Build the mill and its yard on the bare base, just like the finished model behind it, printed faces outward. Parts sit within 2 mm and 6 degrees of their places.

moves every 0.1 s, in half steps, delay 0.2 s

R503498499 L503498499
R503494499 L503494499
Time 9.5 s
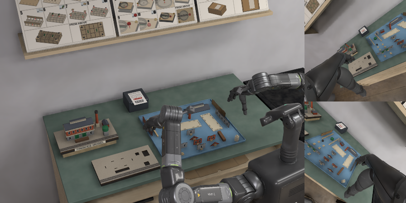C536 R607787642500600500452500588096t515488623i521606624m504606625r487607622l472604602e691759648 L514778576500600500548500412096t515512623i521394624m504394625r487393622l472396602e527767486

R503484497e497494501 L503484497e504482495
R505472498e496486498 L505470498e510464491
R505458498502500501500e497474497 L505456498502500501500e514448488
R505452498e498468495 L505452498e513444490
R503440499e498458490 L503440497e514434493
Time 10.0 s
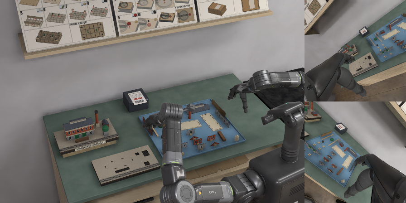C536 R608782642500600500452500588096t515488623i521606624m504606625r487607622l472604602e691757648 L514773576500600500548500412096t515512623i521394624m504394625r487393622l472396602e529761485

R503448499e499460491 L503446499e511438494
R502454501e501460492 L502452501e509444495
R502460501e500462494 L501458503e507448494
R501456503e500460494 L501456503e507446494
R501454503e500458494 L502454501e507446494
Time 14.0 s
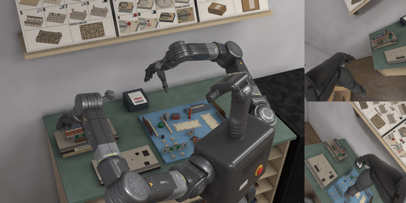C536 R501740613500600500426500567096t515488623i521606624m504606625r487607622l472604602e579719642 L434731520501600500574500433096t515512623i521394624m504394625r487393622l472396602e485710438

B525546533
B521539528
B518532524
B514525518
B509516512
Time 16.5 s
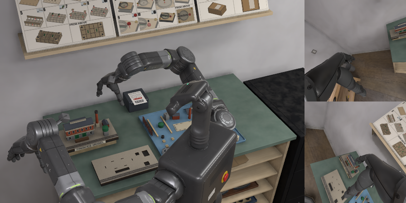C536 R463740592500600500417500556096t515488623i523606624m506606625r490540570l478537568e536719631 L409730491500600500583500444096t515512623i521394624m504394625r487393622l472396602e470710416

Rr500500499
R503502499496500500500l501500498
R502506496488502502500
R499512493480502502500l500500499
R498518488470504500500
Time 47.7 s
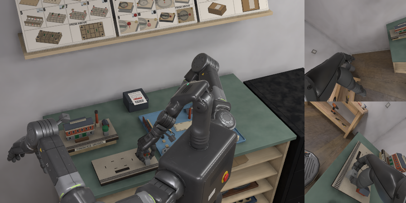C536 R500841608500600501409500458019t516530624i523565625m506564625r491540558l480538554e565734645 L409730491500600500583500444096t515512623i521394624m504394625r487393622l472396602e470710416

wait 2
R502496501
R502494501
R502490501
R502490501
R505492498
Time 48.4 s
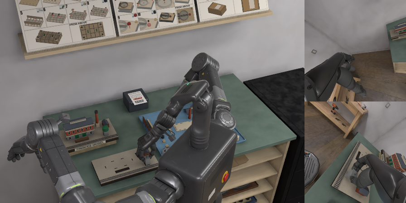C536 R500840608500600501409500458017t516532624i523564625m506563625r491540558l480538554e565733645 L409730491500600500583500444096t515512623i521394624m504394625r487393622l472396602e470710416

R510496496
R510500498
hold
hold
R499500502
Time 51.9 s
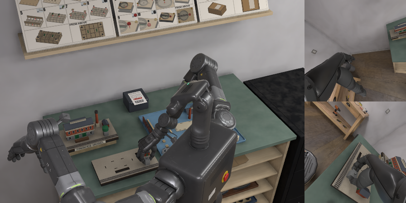C536 R500843607495600503411497454022t516528625i523565625m506564625r491540558l479538554e563734645 L410730491500600500583500444096t515512623i521394624m504394625r487393622l472396602e470710416

Rt500498500i500503500m500503500
R502498501t500491500i500509500m500509500r500500502l500500501
Rt499489500i500510500m500511500r499501504l500500503
Rr499501505
Rr500500503l500500502
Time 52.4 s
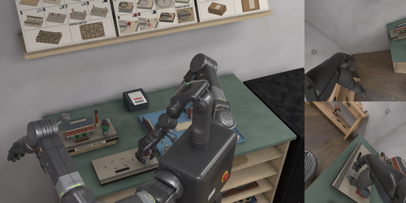C536 R500843607495600503411497454038t516521625i523574625m506573625r491540560l479538555e563735645 L409730491500600500583500444096t515512623i521394624m504394625r487393622l472396602e470710416

Rt500499500r500500502l500500501
Rr500500502l500500501
R500492500
R502476501r500500502l500501501
R501456507500502500500r500500502
R506440518500508500500l500501501
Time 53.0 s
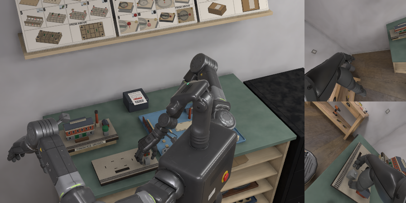C536 R500842607495600503411497454046t515516625i523577625m506577625r490540564l479538558e564733645 L409730491500600500583500444096t515512623i521394624m504394625r487393622l472396602e470710416

R511444541501518498500
R518466570499530497500l500500501
R525488601497544497500
R529504623497554497500
R533510635499560497500
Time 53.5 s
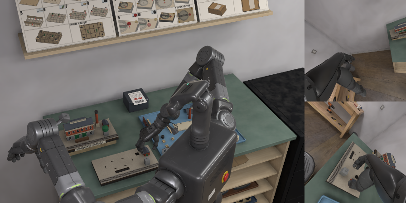C536 R503831617496600503405497468046t515517625i523578625m506577625r490540566l479539559e574723643 L409730490500600500583500444096t515512623i521394624m504394625r487393622l472396602e470710416

R534512638499560497500
R533510639498560499500
R533510639498560499500
R533512635498560499500
R531512623499556497500
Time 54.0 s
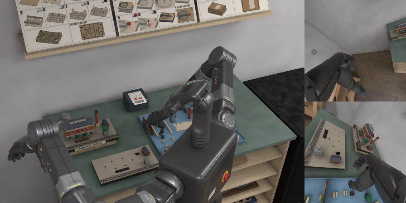C536 R511833652499600502402498520046t515517625i523578625m506577625r490540566l478539559e584725643 L410730491500600500583500444096t515512623i521394624m504394625r487393622l472396602e470710416

R527514611499550497500
R521520589498538499500
R513526562500528500500
R507528531
R502522510502506501500
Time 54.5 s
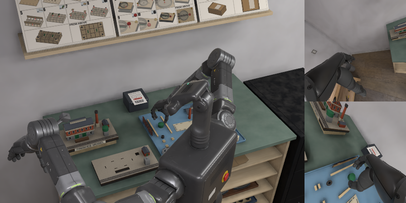C536 R518838679500600499419500558046t515517625i523578625m506577625r490540566l478539559e580729644 L410730491500600500583500444096t515512623i521394624m504394625r487393622l472396602e470710416

hold
hold
R501498498
hold
hold
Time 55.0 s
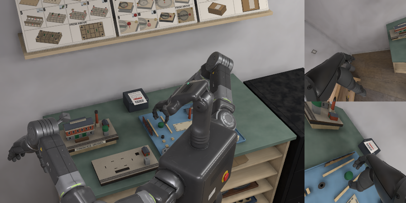C536 R519842682500600500422500562046t515517625i523578625m506577625r490540566l478539559e581732645 L410730491500600500583500444096t515512623i521394624m504394625r487393622l472396602e470710416

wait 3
R499514497e490508502
R499528497501498498500e489522506
R499534497
R500530500500500500500
R500524500
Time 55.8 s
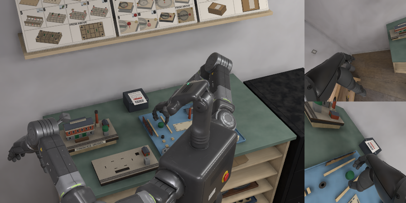C536 R519845681500600500421500561046t515517625i523578625m506577625r490540566l478539559e579736646 L410730491500600500583500444096t515512623i521394624m504394625r487393622l472396602e470710416

R502516501
R500506500
hold
hold
hold
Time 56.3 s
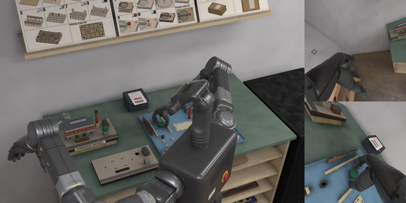C536 R519850682500600500421500562046t515517625i523578625m506577625r490540566l478539559e580740647 L410730491500600500583500444096t515512623i521394624m504394625r487393622l472396602e470710416

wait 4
Rt500505500i500495500m500495500
hold
Rt500505500m500495500
Rt500505500i500495500m500495500
Rt500504500i500495500m500495500
Rt500504500m500495500
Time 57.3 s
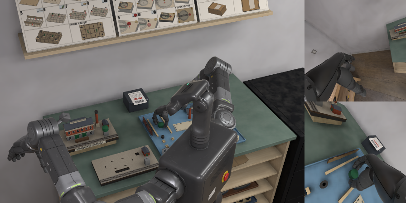C536 R519850682500600500421500561036t515521625i523573625m506572625r490540566l478539559e580740647 L410730491500600500583500444096t515512623i521394624m504394625r487393622l472396602e470710416

Rt500505500i500495500m500495500
Rt500505500i500495500m500498500
R501496498t500500499i500495500m500500499
R501492498t500505499i500499500m500498499
R500484500t501510498i500498499m500495499r500500498l501501498
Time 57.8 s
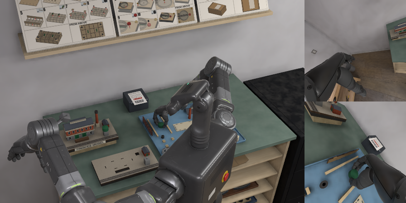C536 R519850682500600500421500561027t515525625i523567626m506567626r490540566l478539559e580739647 L410730491500600500583500444096t515512623i521394624m504394625r487393622l472396602e470710416

R498476499t501511498r500500497
R498470499i499496499m500495499l501501497
R500468500i499495499m499494498r500500497
R500472500r500500497l500500498
Rt500509498l500500498
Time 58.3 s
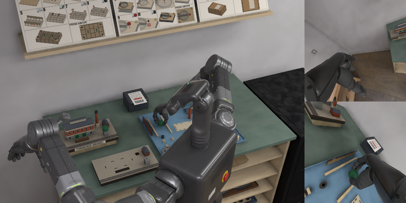C536 R519845681500600500421500561026t515526625i524567626m507567626r490540563l479540557e580734646 L410730491500600500583500444096t515512623i521394624m504394625r487393622l472396602e470710416

Rt500510498m500494498r500500497l500500498
Rl500501498
Rr500501497l500501498
Rl501499500
Rl501499500
hold
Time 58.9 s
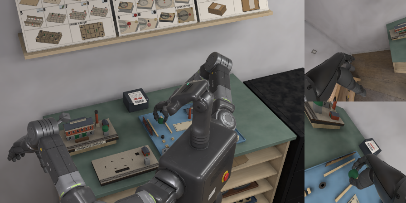C536 R518843682500600500421500561026t515526625i523567626m506567626r490541558l479540553e579733645 L410730491500600500583500444096t515512623i521394624m504394625r487393622l472396602e470710416

Rl501499500
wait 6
R497494486500494500500
R493488469500488500500
R487482447500480500500
R484476428500472500500
R477472404500460500500
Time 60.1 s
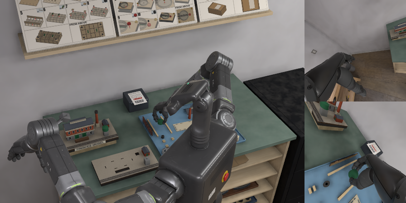C536 R517841676500600500417500555026t515526625i523567626m506567626r491541558l480539553e581731645 L410730491500600500583500444096t515512623i521394624m504394625r487393622l472396602e470710416

R474470385500454500500
R471472373500448500500
R468476368500446500500
R469478366497446501500
R469478366497448501500
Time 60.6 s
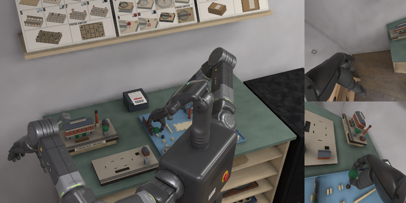C536 R511835647500600501402500518025t515526625i523567626m506567626r491541558l480539553e582725643 L410730491500600500583500444096t515512623i521394624m504394625r487393622l472396602e470710416

R469480370500448500500
R471482377500450500500
R476488397497458501500
R481496414497466501500e450498496
R488510441497476501500
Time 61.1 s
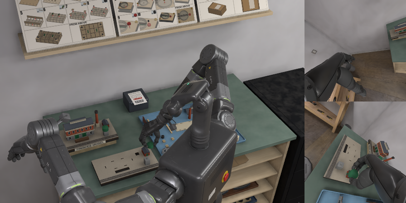C536 R503830616500600501403500475025t515526625i523566626m506567626r491541558l480539553e570721642 L409730491500600500583500444096t515512623i521394624m504394625r487393622l472396602e470710416

R493522465498484499500
R497524486
R499520497
hold
hold
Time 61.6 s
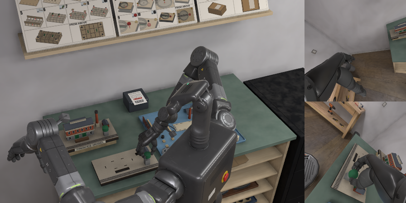C536 R501834607500600500407500462025t515526625i523566626m506567626r491541558l480539553e562724642 L409730491500600500583500444096t515512623i521394624m504394625r487393622l472396602e470710416

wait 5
R502500501
hold
R501500503
hold
hold
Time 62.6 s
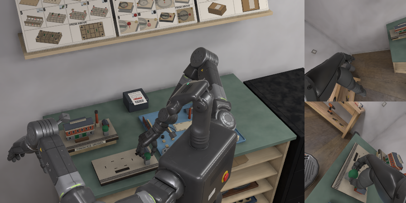C536 R501835607500600500407500463025t515526625i523566626m506567626r491541558l480539553e563725643 L409730491500600500583500444096t515512623i521394624m504394625r487393622l472396602e470710416

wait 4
R500500500
R499504502499500502500
R498506504
R498506504
hold
R499502502
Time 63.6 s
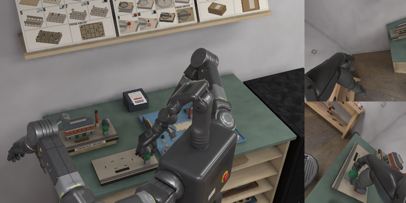C536 R501836607499600499407499463025t515526625i523566626m506567626r491541558l480539553e563727643 L409730491500600500583500444096t515512623i521394624m504394625r487393622l472396602e470710416

R499502502
R500504500
hold
R502504501
R502504501
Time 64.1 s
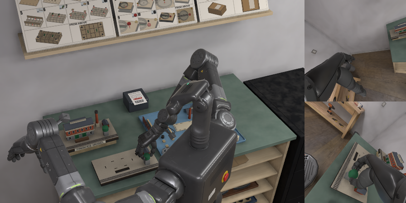C536 R500837607499600499407499463025t515526625i523566626m506567626r491541558l480539553e563728644 L409730491500600500583500444096t515512623i521394624m504394625r487393622l472396602e470710416

R502508501
R500506500
hold
R502498501
hold
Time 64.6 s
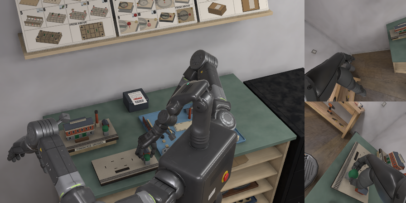C536 R500838607499600499407499463025t515526625i523566626m506566625r491541558l480539553e563729644 L410730491500600500583500444096t515512623i521394624m504394625r487393622l472396602e470710416

hold
R500500500
hold
hold
Rt500507499i500497500m500496499l500499501
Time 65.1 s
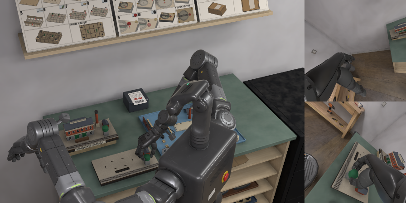C536 R500838607499600499407499463025t515526625i523566626m506567625r491541558l480539553e563729644 L409730491500600500583500444096t515512623i521394624m504394625r487393622l472396602e470710416

Rt500502500i500499500m500499500l500500501
Rt500499500i500501500m500501500l500501500
Rt500499500i500502500m500502500l500501500
Rt500498500i500503500m500502500
Rt500498500i500503500m500503500
Rt500494500i500507500m500506500r500500502l500500501
Rl501499502
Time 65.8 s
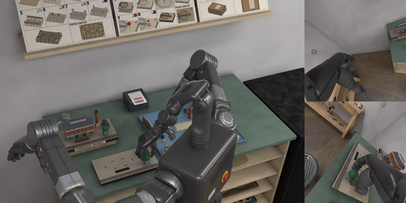C536 R500838607499600499407499463031t515523625i524569626m506569626r490541558l479539554e563729644 L409730491500600500583500444096t515512623i521394624m504394625r487393622l472396602e470710416

Rr500499506l501499503
Rt500499500l500500502
Rl500500502
Rr500500502
R502496501r499500502l500500502
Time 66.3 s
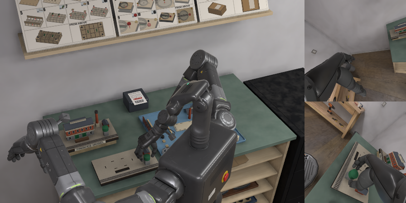C536 R500838607499600499407499463041t515518625i524575626m506574626r491540564l479538557e563729644 L409730491500600500583500444096t515512623i521394624m504394625r487393622l472396602e470710416

R502488501
R502478501
R500462500l500501501
R500456500
R500468500
hold
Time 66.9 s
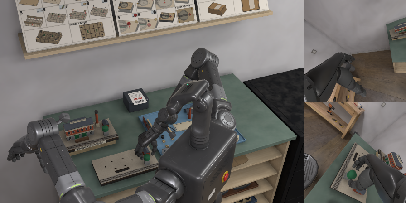C536 R500833608499600499407499463041t515519625i524575626m506574626r490540566l478539559e564723642 L409730491500600500583500444096t515512623i521394624m504394625r487393622l472396602e470710416

hold
R501500503
hold
hold
R513498505500498500500t500505499i500495499m500496499
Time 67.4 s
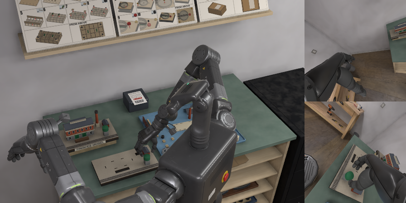C536 R501830607499600499407499463041t515519625i524575626m506574626r490540566l478539559e564721641 L409730491500600500583500444096t515512623i521394624m504394625r487393622l472396602e470710416

R530498512500496500500t500509499
R552498522500492500500t500503500i500497500m500498500
R570500529500488500500t500506499i500497500m500498500
R594500539500486500500t501513497i499493499m500493498r500500497l501500498
R611500546500482500500t500499500i500499500m500499500r501500500l501500500
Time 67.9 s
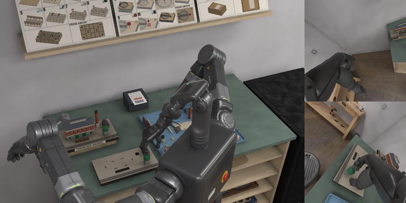C536 R510830611499600500409499458032t515524624i524571625m506571625r490540566l478539559e575722642 L409731491500600500583500444096t515512623i521394624m504394625r487393622l472396602e470710416

R623502549501480498500r500500501
R624502550501480498500
R626502550501480498500i500502500
R624502550501480498500
R627502553502478496500
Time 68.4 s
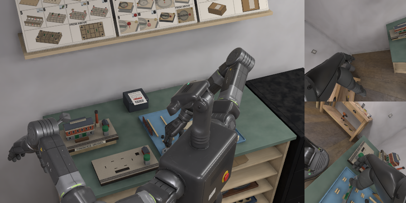C536 R539831623498600500417498444031t515524624i524570625m506570625r490540566l479539559e606723635 L410730491500600500583500444096t515512623i521394624m504394625r487393622l472396602e470710416

R626502552500480496500
R628502556500480496500
R627502555501480498500
R628502556501478498500
R627500553502480496500
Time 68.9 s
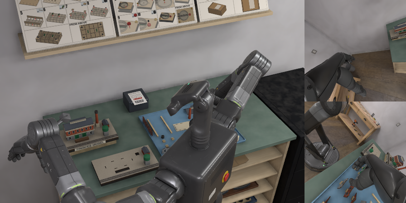C536 R571832636498600499429498430031t515524624i524570625m506570625r490540566l479539559e617720627 L410730491500600500583500444096t515512623i521394624m504394625r487393622l472396602e470710416

R627500555502480496500
R625500554501480498500
R616502550501480498500
R607504545502482496500
R589510537502486496500
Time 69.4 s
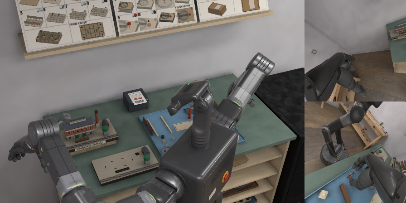C536 R603833649498600500442499418032t515524624i524570625m506570625r490540566l479539559e620724627 L410730491500600500583500444096t515512623i521394624m504394625r487393622l472396602e470710416

R566518528501490498500
R538522518501494498500
R516524509
R503516503
hold
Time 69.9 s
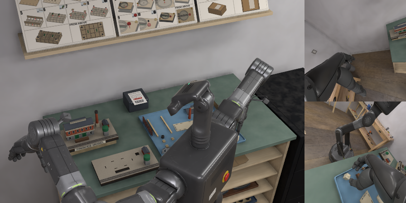C536 R618838655499600500449500414032t515524624i524570625m506570625r490540566l479539559e621732630 L410730491500600500583500444096t515512623i521394624m504394625r487393622l472396602e470710416

hold
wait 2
R496498498
R494498500
hold
R496496500
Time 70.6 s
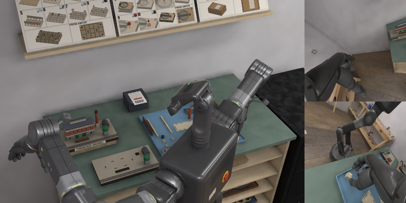C536 R618838655500600500449500414032t515524624i524570625m506570625r490540566l479539559e621732630 L410730491500600500583500444096t515512623i521394624m504394625r487393622l472396602e470710416

hold
hold
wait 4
R498514499
R500528500
R500536500500502500500
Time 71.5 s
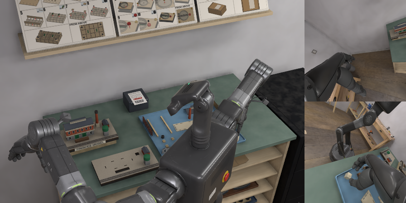C536 R618838655500600500449500414032t515524624i524570625m506570625r490540566l479539559e621733630 L410730491500600500583500444096t515512623i521394624m504394625r487393622l472396602e470710416

R499532502
R498524499
R496516498
hold
hold
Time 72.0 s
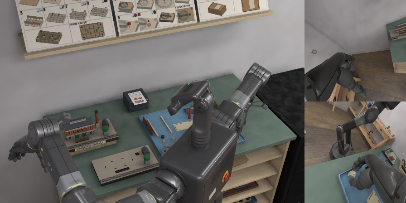C536 R618846655500600500448500415032t515524624i524570625m506570625r490540566l479539559e620739632 L410730491500600500583500444096t515512623i521394624m504394625r487393622l472396602e470710416

R497498501
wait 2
Rt500505500i500496500m500495500
hold
Rt500505500i500495500m500495500
Rt500504500i500495500m500495500
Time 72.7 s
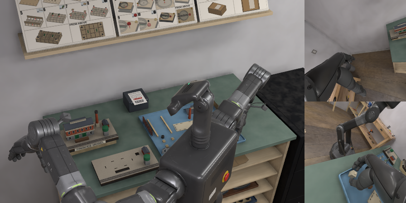C536 R618847655500600500448500414028t515526624i524569625m506568625r490540566l479539559e620739632 L410730491500600500583500444096t515512623i521394624m504394625r487393622l472396602e470710416

Rt500504500i500495500m500495500
Rt500504500i500495500m500495500
Rt500504500i500495500m500495500
Rt500501500i500499500m500499500
Rt500505498i500498499m500498499r500500499l500500499
